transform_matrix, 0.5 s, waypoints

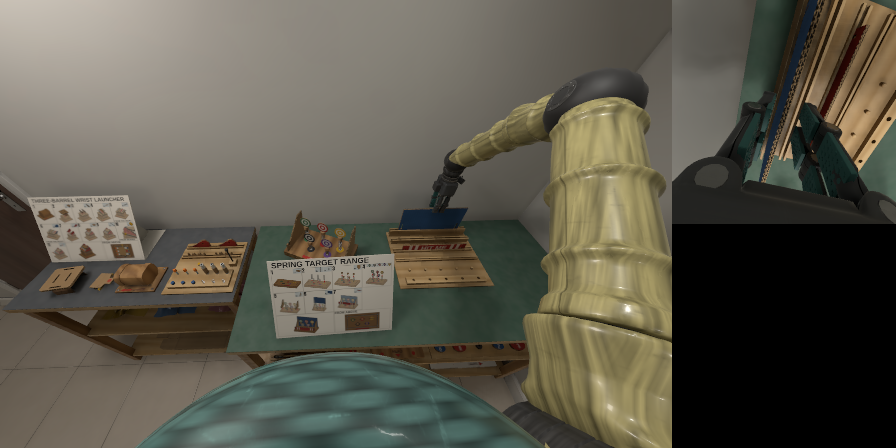R 866 -526 997, 0 0 -100, -100 5 0, 30. Base. Camera 130 -7 1666, 70 -5 -71, -8 -100 0
matrix: -0.048 -0.999 0.002 0.866 -0.999 0.048 0.001 -0.526 -0.001 -0.002 -1.000 0.997; gripper: 0.030
base: 0.000 0.000 0.000

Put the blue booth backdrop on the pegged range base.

matrix: -0.046 -0.999 -0.004 0.868 -0.999 0.046 -0.001 -0.528 0.001 0.004 -1.000 0.969
